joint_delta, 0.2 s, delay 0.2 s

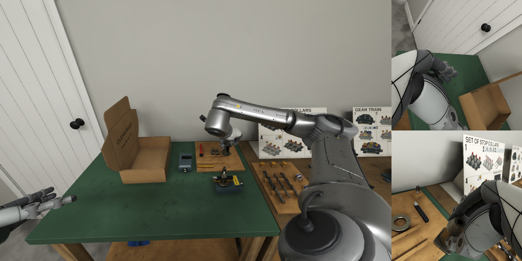R joints 42 85 -30 117 -130 116 -55, 516 -503 176, 26 -13 -96, -4 -99 12, 22, tips 16 32 134, 26 70 135, 7 70 135, -11 47 60. L joints 35 43 -9 142 -137 90 -48, 520 89 258, 43 -86 -29, -77 -51 37, 104, tips 9 10 133, 25 -112 135, 6 -113 135, -11 -113 131. Torso joints 708. Base. Camera 130 -55 573, 72 -50 -49, -57 -82 0

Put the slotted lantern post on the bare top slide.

R739392239318550498663485t501526491i498487496m499487495r500499500 L499501499501500499501500 B500500500
